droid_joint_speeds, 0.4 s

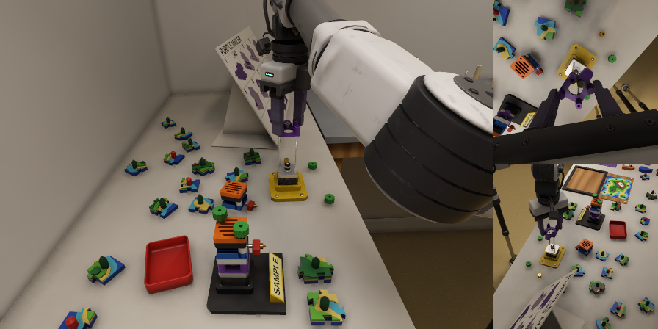R joints -11 106 74 95 73 104 -39, 630 -314 152, 1 -1 -100, -76 -65 0, 53. Torso joints 545. Base. Camera 740 219 386, -4 -86 -51, -100 8 -5

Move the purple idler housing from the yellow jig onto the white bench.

[-0.35, 0.06, 0.01, 0.20, -0.11, -0.09, 0.14, 0.61, 0.003, 0.000, 0.000, 0.000]
